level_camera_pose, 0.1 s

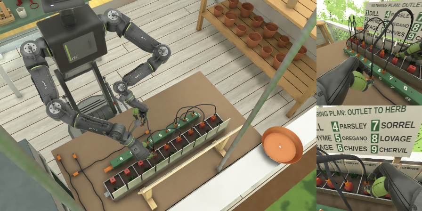R 7 1280 528, 56 79 26, 43 0 -90, 2, tips 15 35 124, 17 58 126, 6 45 62, -10 43 55, -22 42 50. L -58 1294 698, 2 79 -61, -100 1 -2, 1, tips 14 -36 124, 16 -59 126, 6 -45 63, -10 -43 56, -22 -42 51. Base. Camera 2206, 2 85 53, 100 -3 0
R502820382556579526543500410002t500500500i500500500m500500500r500500500l500500500 L485824425502579439400501498001t500500500i500500500m500500500r500500500l500500500 B500500500

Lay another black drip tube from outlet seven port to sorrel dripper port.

R502820382556579526543500410000t502514495i502485495 L485823425502579439400501498000t501484494i502516494
